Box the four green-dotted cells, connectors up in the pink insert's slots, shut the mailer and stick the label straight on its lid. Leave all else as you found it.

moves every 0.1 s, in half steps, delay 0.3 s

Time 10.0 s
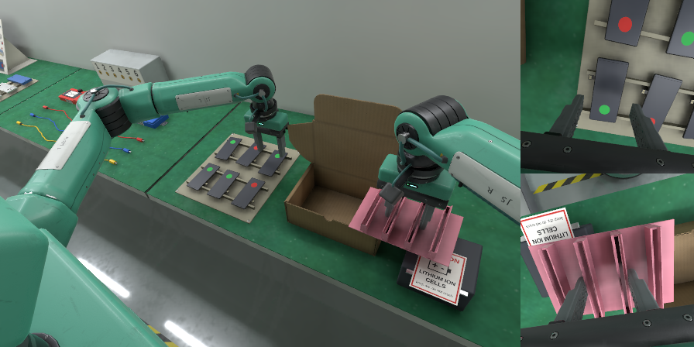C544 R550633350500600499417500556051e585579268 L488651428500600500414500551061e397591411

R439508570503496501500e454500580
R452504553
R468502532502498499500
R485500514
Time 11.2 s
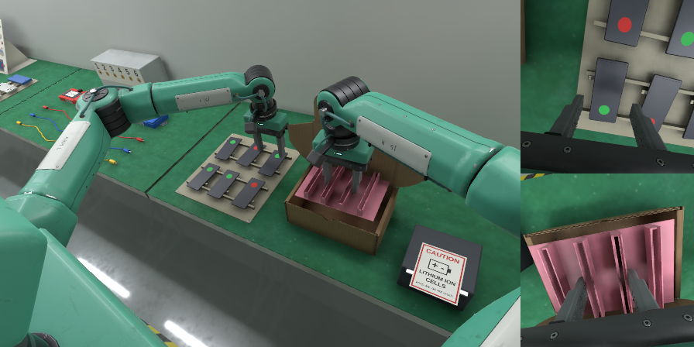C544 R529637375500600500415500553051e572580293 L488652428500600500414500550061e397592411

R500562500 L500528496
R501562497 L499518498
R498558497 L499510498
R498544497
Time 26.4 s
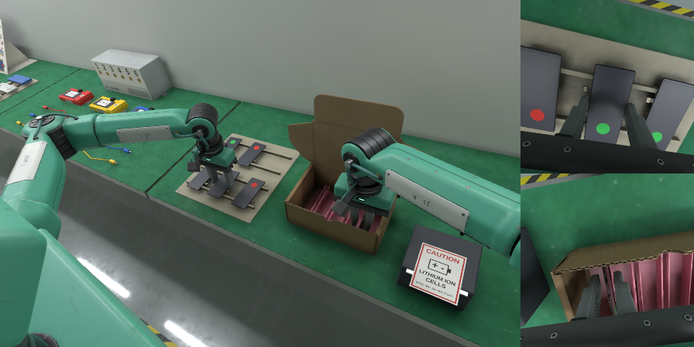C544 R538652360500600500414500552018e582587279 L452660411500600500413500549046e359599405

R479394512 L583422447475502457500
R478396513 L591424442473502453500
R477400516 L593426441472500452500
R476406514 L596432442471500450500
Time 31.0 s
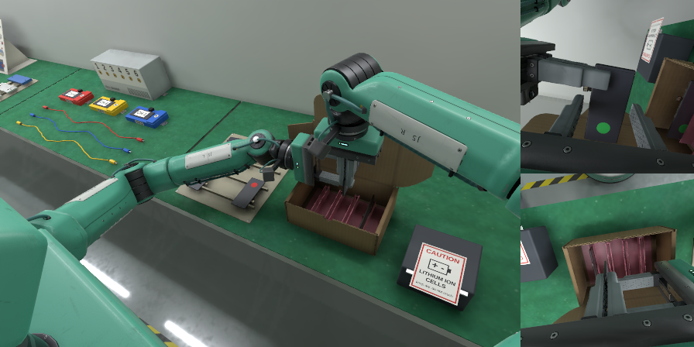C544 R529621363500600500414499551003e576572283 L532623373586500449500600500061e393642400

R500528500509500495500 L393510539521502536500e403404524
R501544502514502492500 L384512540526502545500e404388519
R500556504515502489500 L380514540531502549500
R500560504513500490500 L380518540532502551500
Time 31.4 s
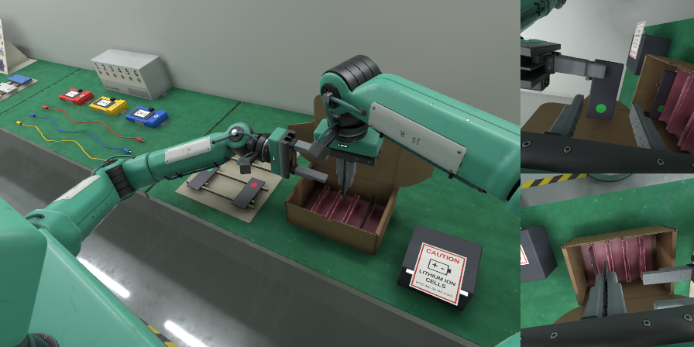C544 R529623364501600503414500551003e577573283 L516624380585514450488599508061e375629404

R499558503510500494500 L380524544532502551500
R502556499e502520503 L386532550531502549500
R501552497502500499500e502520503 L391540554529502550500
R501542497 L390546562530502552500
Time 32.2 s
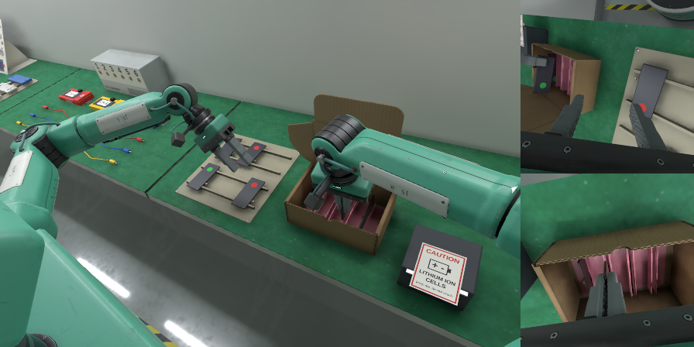C544 R529646365509599513415501552003e579582283 L466637402548583471430556544061e349604400

L405540560527502547500
L428530544521502536500
L452520528514502524500
L478508513507500512500
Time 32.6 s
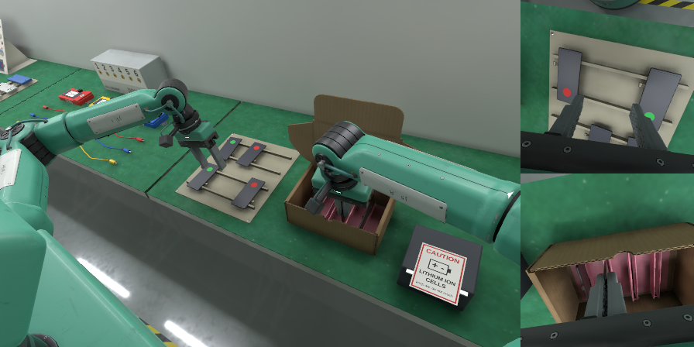C544 R529647365509599513415501552003e579582283 L444647416515598491417518552061e345600399

L492502502503500505500
hold
hold
hold
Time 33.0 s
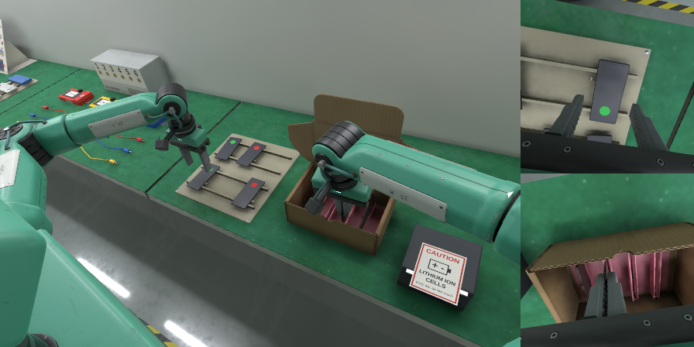C544 R529647365509599513415501552003e579582283 L435651421501600499415501553061e345600398

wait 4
R500504496 L502508499
R500508496 L502522499
R501514497 L502536499
R499518498503500501500 L502540499
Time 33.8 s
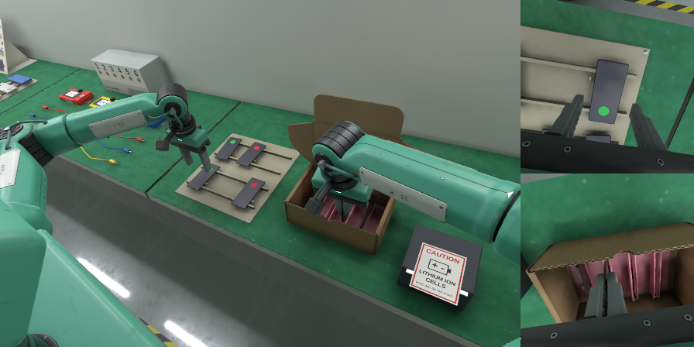C544 R529647365509599513415501552003e579583283 L435651421500600500416500553061e345601398

R499518498 L501536497
R500514496500500500500 L501528497
R499508494498500501500 L501514497
R499504494498500501500 L501506497
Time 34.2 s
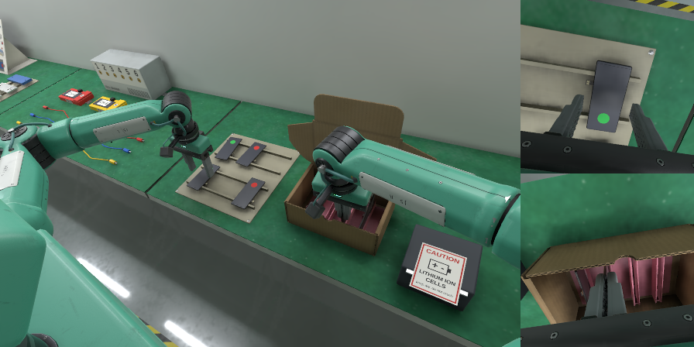C544 R529651365508599514415500552003e579585283 L436659422500600500416500553061e345603398

R499502494495500503500
R500502496493500504500
R499502498490500506500
R500502500489500509500
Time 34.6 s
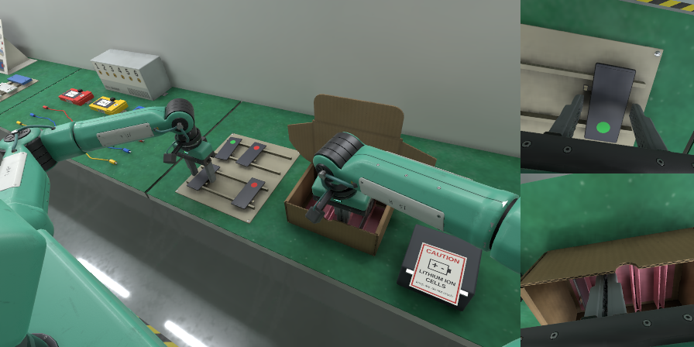C544 R529653364508599513415500552003e579586283 L436662422500600500416500553061e346604398

R500506500489500509500
R503508501491500505500
R503508501495500503500
R502506499497500502500
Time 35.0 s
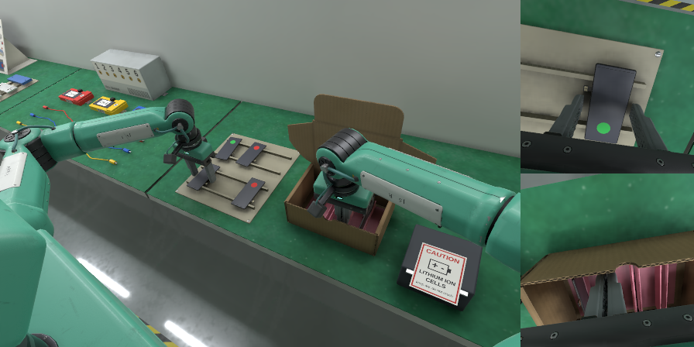C544 R529654364502600505415499552003e578588285 L436662422500600500416500554061e346604398

hold
hold
hold
L501496497500502500494
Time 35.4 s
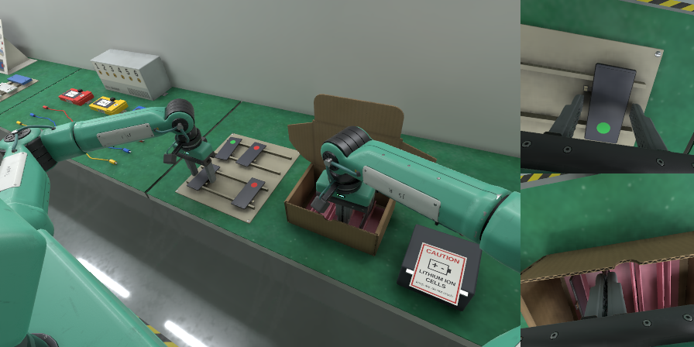C544 R529656365500600500415500552003e578589286 L436662422500600500416500554061e346604398

hold
hold
L499498498502498499494
hold
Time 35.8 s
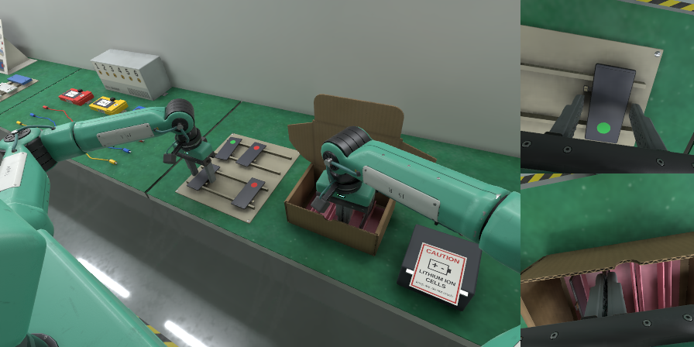C544 R529656365500600500415500552003e578589286 L436662422500600500416500554055e346604398

L501498497500500500493
L501498497
hold
hold
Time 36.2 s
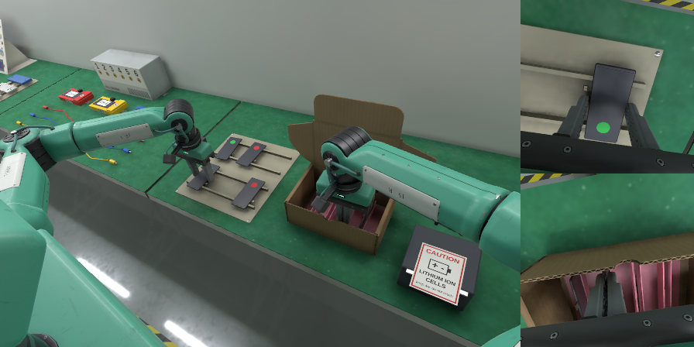C544 R529656365500600500415500552003e578589286 L436662422500600500416500554046e345604398

hold
R501498497500500500515
hold
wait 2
R499490498 L501492497
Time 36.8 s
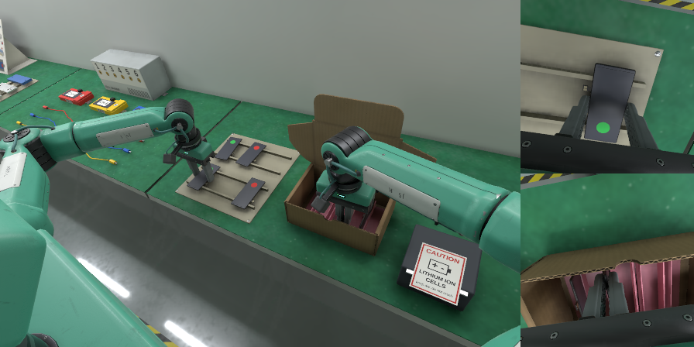C544 R529656365500600500415500552018e578589286 L436662422500600500416500554046e345604398

R499476498 L501482497
R499450498 L509468492498500497500
R499424498 L524452481496500493500e511484507
R492404502 L548442467491500484500
R486398508500502500500e484448512 L571440452486500476500
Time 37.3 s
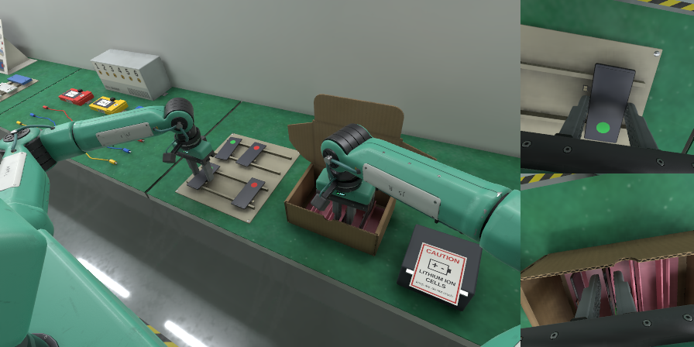C544 R529653365500600500415500552018e578586286 L436660422501600500416501554046e345603398

R480392514e476442519 L590442441480500470500
R476394514e473444521 L599444435479500468500
R474398515 L603444431478500466500
R478408513 L603442431478500466500
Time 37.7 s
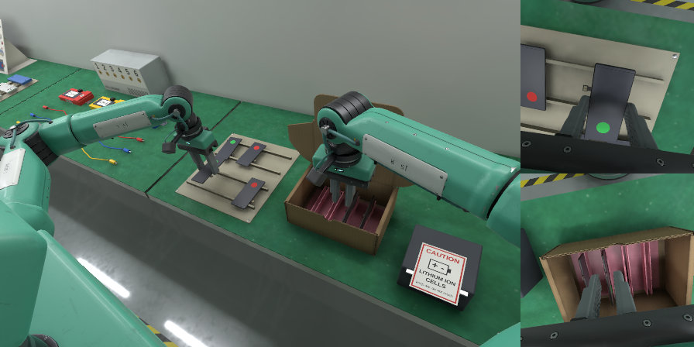C544 R526630367500600500415500553018e575575287 L450647412517598490417520553046e350600401

R483428510 L602444433477500465500
R489454504 L600448437478498462500
R496478500 L596458446476498459500
L591468454472500456500
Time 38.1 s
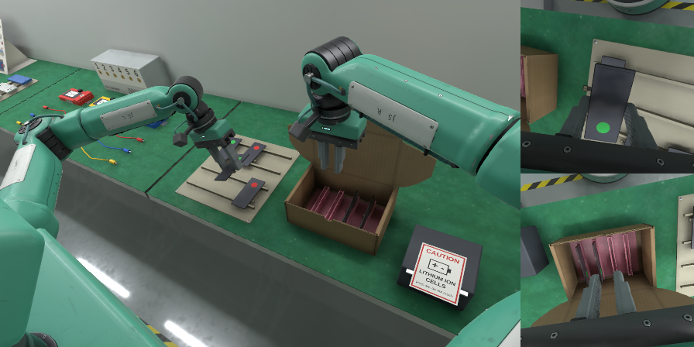C544 R522612370500600500415500552018e569566291 L469637400537590477424543548046e359602405

R499498498 L585478462470500453500
L583482468469498451500e522554499
L581484472469498451500e528566496
L580484474469498451500
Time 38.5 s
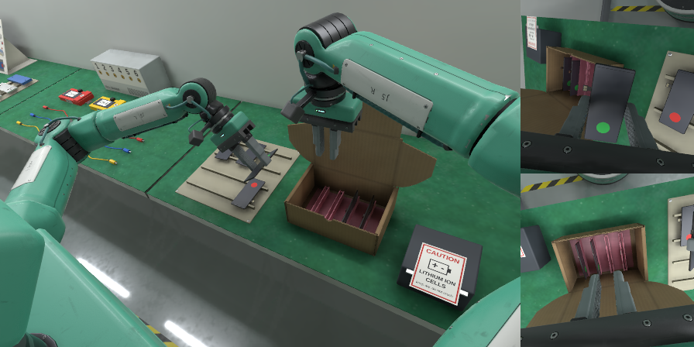C544 R521608370500600500415500552018e568565291 L490629390561569461442572537046e365610406

L579484473469498451500
L578484471472498452500
R501498497 L573486471475498457500
L569488471479498468500
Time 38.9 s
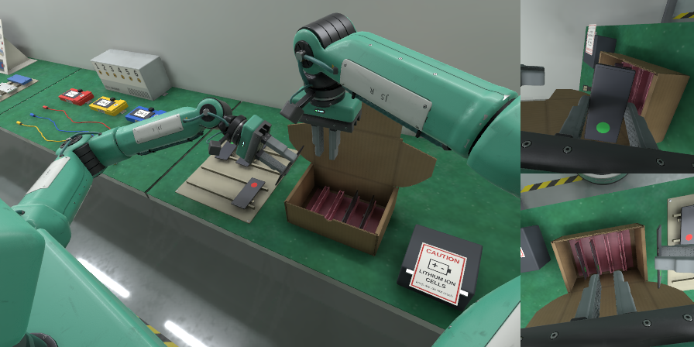C544 R521608371500600500415500552018e568565291 L509625383581529449475596515046e373626404

L556492472487498482500
L538494478495500491500e540518493
L520498483e523502500
Le512500500
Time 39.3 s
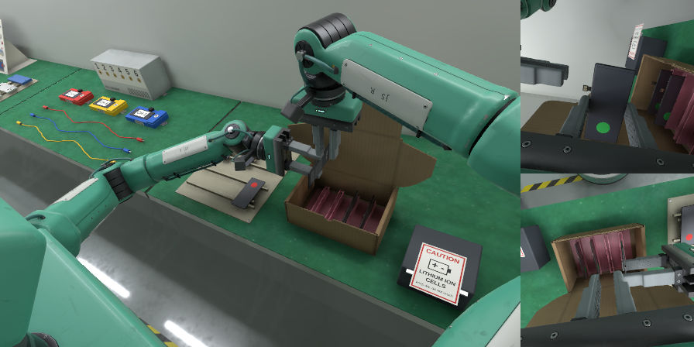C544 R521608371500600500415500552018e568565291 L522623378585502447498600501046e386643399

hold
hold
hold
R499508494
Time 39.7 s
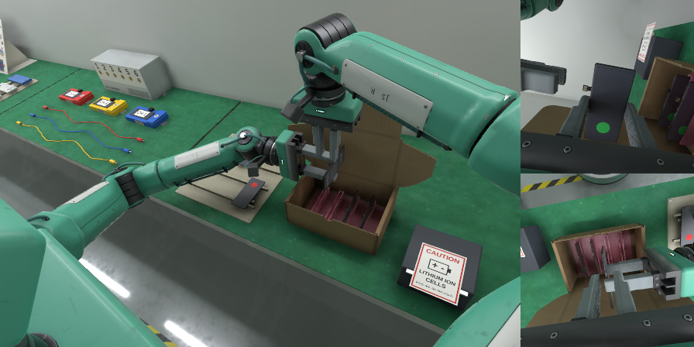C544 R521608371500600500415500552018e568564291 L526623376585500447500600500046e388643399

R498518489
R499532487
R498544485
R498546489
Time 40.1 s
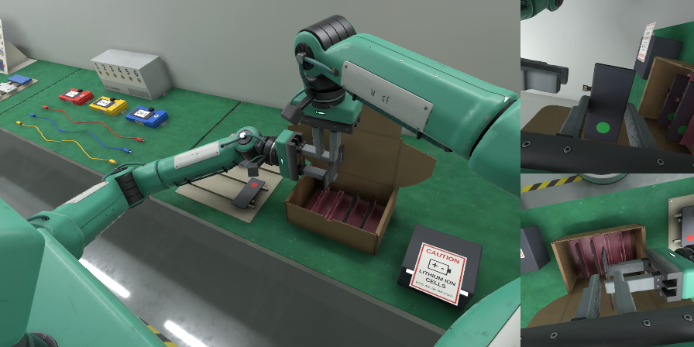C544 R520610370500600500415500553018e569565291 L526623376585500447500600500046e388643399

R499538494
R500526496
R498514497
hold
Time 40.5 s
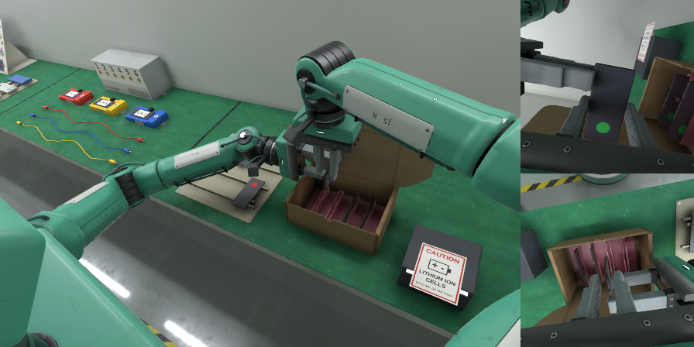C544 R520620368500600500415500553018e571570290 L526623376585500447500600500046e388643399

R499500498500502500494
hold
R501498497500500500496
hold
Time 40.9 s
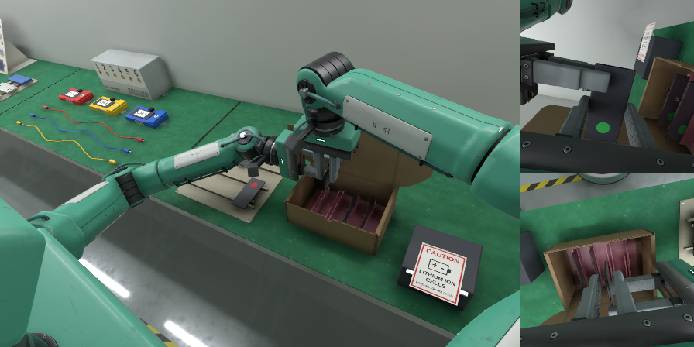C544 R520621368500600500415500553012e571571291 L526623376585500447500600500046e388643399

R499498498502500499497
R499498498
L501498497500498500515
R501498497500500500500
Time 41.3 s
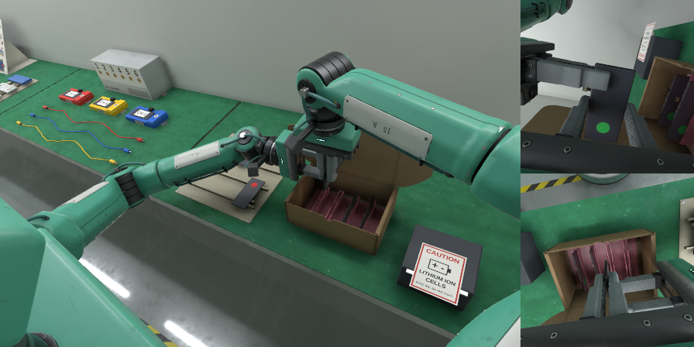C544 R520621368500600500415500553003e571571291 L526623376585500447500600500046e388643399

hold
R499498498500500500504
L497498499
L487498505
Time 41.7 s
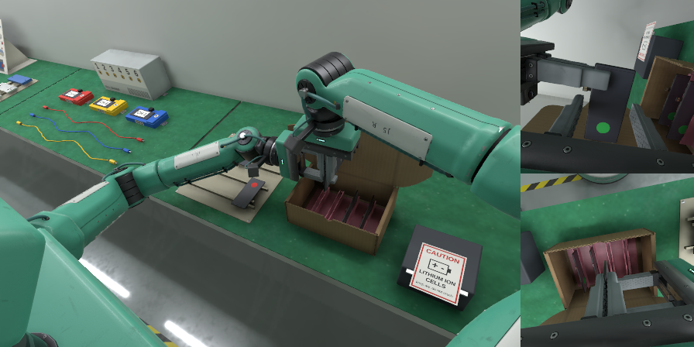C544 R520621368500600500415500553003e571571291 L526623376585500448500600500061e388643399

L475498512501500502500
L456500523503500505500
R501502497502500499500 L441502534506500510500
R499512498505500497500 L436508537512500521500
R500524500507500496500 L438512536519498533500
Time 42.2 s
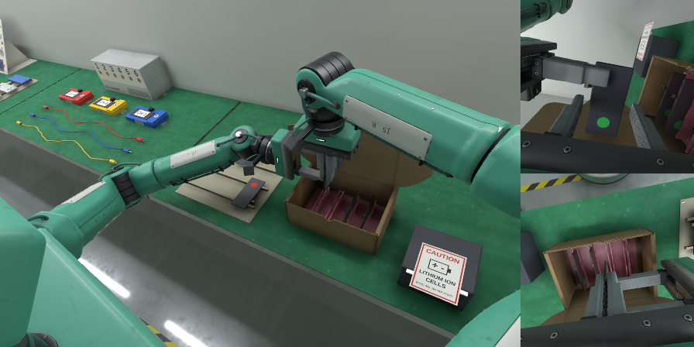C544 R520621368500600500415500553003e571571291 L521623379585502448498600501061e383642399

R502540503510500494500e503510498 L439516535524498541500
R502550503514500492500 L443516533524498546500
R502554503513498490500 L442518536526498549500
R501556502511498491500 L440518537527498551500e483418515
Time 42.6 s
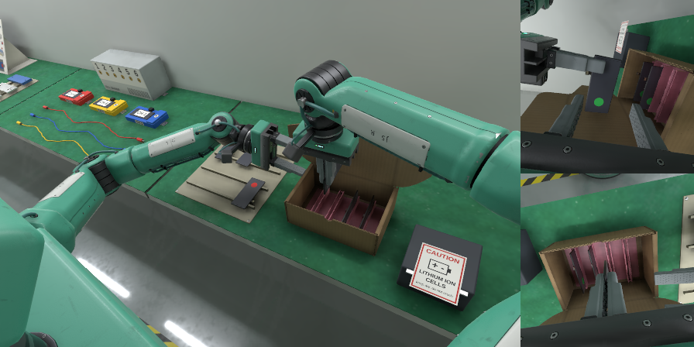C544 R520627369503600505415500553003e572572290 L507626387583526451477597513061e371628403

R500556500507500496500 L439518538526496549500
R501550497 L438514536526496549500
R501544497502500499500 L438514536526498549500
R501536497 L437514539527498551500
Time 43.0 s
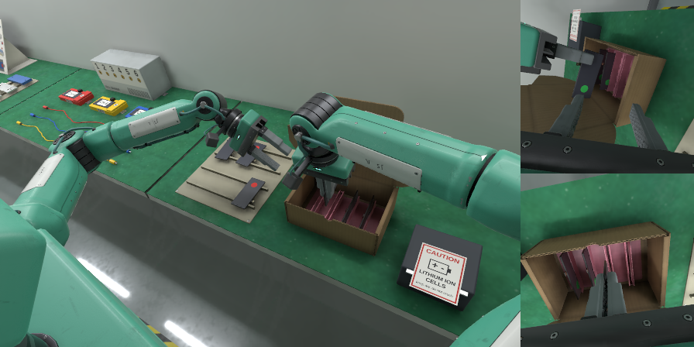C544 R521639370509599513415501553003e573577290 L494630396568562461445578528061e366611406

R501524497 L437514539526498549500
R501510497 L438512541527498547500
R501502497 L438516552524498541500e512468505
L440520565518498536500
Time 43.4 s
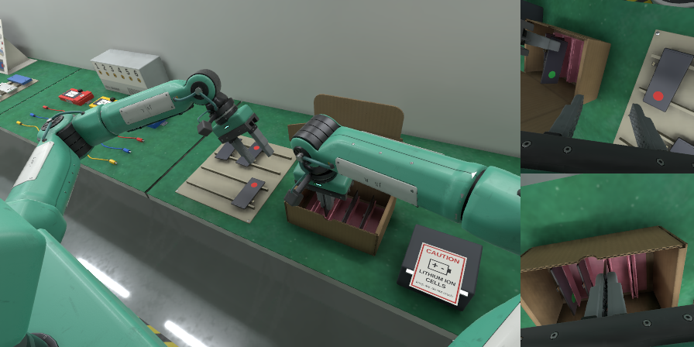C544 R521647370509599513415501553003e574581291 L481633405541588477421547539061e367601407

L445528581513498527500
L449534592511500519500
L450540601510500517500
R499498498 L450538601509500516500
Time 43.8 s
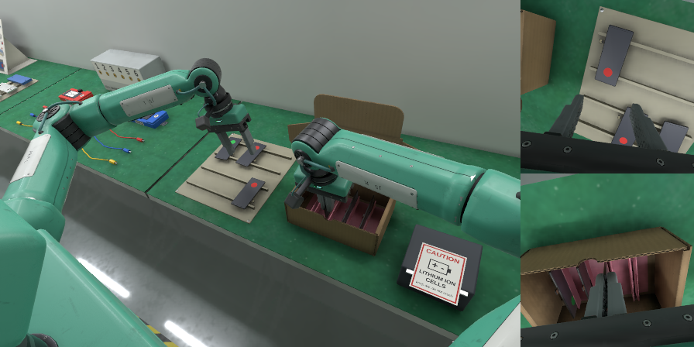C544 R521647370509599513415501553003e574581291 L468638419517598491411520542061e368597408

L452536597509498516500
L456532588508498514500
L470524564508500509500e514500504
L480514542506500506500e511496503
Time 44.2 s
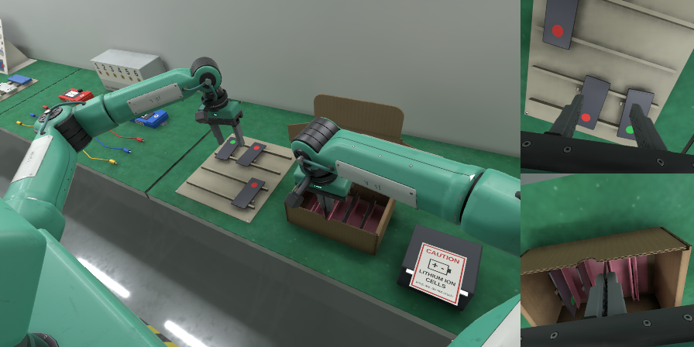C544 R521647370509599513415501553003e574581291 L457646441505600497409506542061e368598408

L492504518
hold
hold
hold
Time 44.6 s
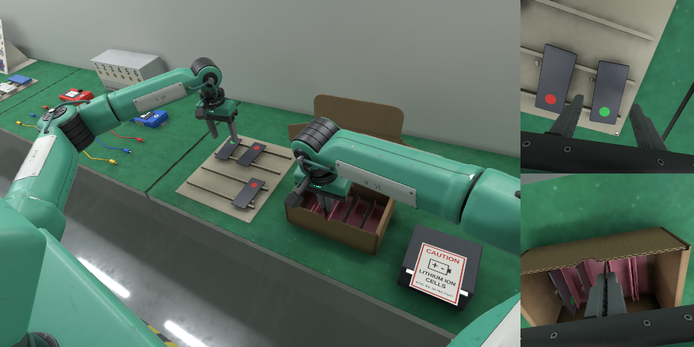C544 R521647370509599513415501553003e574581291 L452650451500600500409500542061e369598408

hold
R501502497501500502500 L501510497
R499506498 L501524497
R499514498 L501536497500502500500
R498518497 L503542498
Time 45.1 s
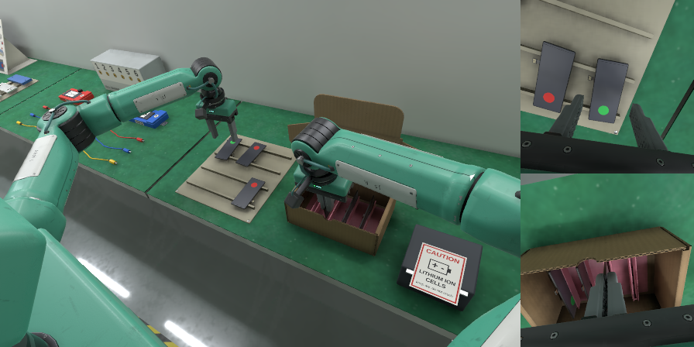C544 R521648370509599513415501553003e574582291 L452651451500600500409500542061e369598408

R500516496 L501538497
R500514496501500502500 L501526497
R500508496499500503500 L499514498
R499504494497500502500 L501504497
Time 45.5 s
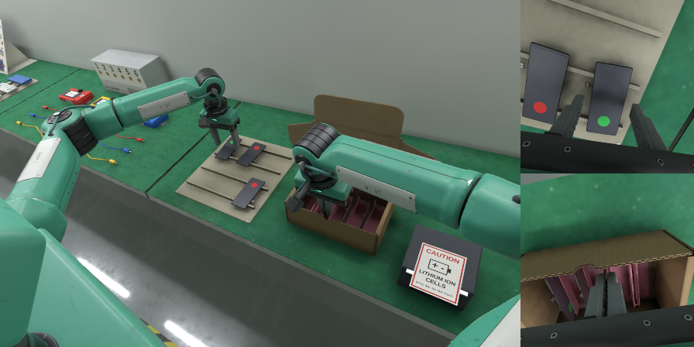C544 R520651370508599513415500553003e574584291 L453660451500600500409500543061e370602408

R497502495495500503500
R498502497493500504500
R501502497490500506500
R502502499488500507500
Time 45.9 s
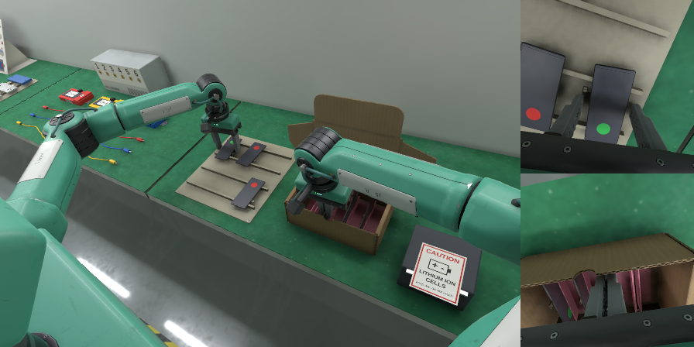C544 R520653369507599511415500553003e574585291 L452662451500600500409500542061e370603408

R500506500491500508500
R502508499491500505500
R502508499493500504500
R502506499
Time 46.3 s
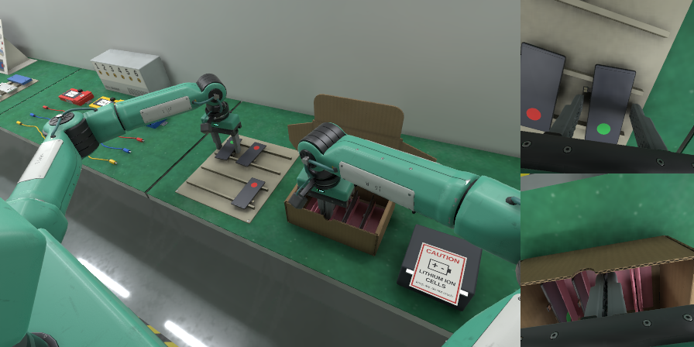C544 R520654370502600503415500553003e573587293 L452662451500600500409500542061e370603408

hold
hold
hold
L501498497500500500494
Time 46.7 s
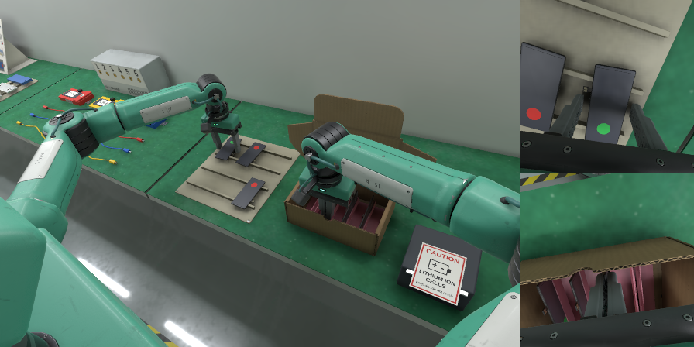C544 R520656370500600500415500553003e573588294 L452662451500600500409500542061e370603408

hold
L501498497500500500494
hold
L499496498500500500493
hold
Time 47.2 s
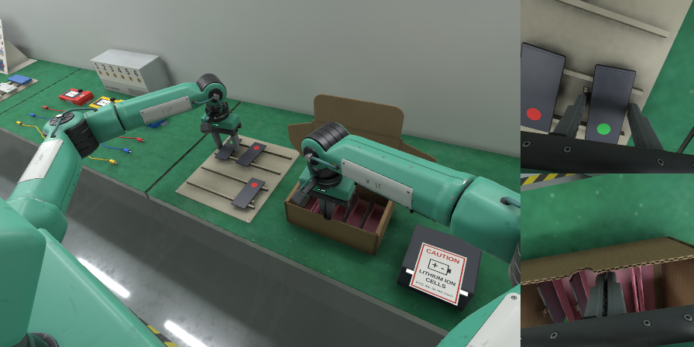C544 R520656370500600500415500553003e573588294 L453662451500600500409500542050e370603408

hold
hold
L501498497501500502496
hold
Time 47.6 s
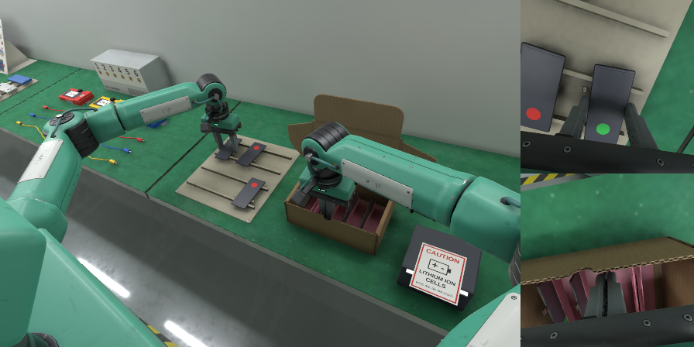C544 R520656370500600500415500553003e573588294 L452662451500600500409500542046e370603408

hold
hold
R501498497500500500515
hold
hold
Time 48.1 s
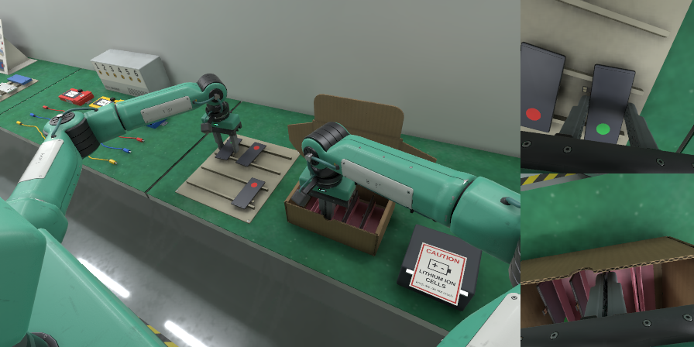C544 R520656370500600500415500553003e573588294 L452662451500600500409500542046e370603408

hold
R499490498 L501490497
R499474498 L501480497
R499448498 L505464488499500498500
R497420499 L512450470498500497500
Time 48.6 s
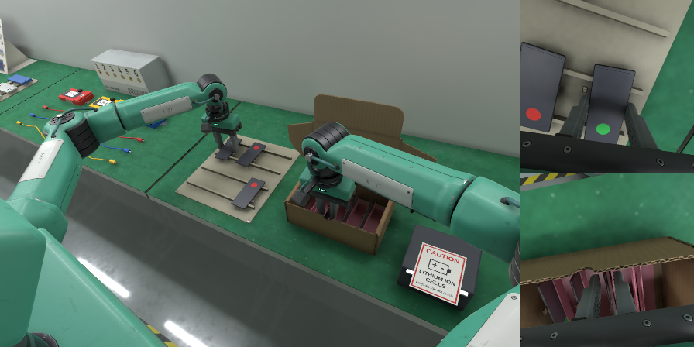C544 R521656370500600500415500553018e573588294 L452662451500600500409500542046e370602408

R493398504e489446502 L523442445498500492500
R486394508 L536442419496500489500
R479390512 L547444401492502486500
R474392515 L549446393489502485500
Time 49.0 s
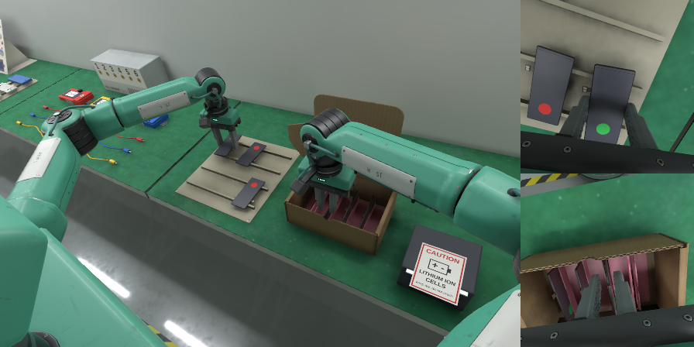C544 R520643370500600500415500553018e572580293 L454654447502600499409502542046e369600408

R477396516 L552446391490502483500e504488502
R478410513 L553448393489500481500
R484434509e476466514 L554454402487500478500
R491460505 L557462416482502469500
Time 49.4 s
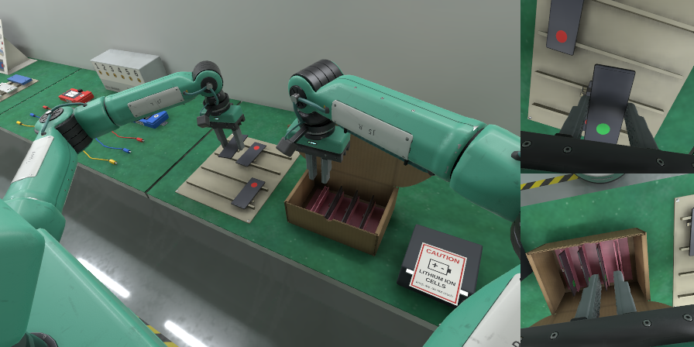C544 R515620374500600500415500553018e566569296 L464643427512599494411513543046e368598407

R497484499 L560474435477504460500
R499494498 L561482450473504453500
L563484457472504447500
L564482458471502445500
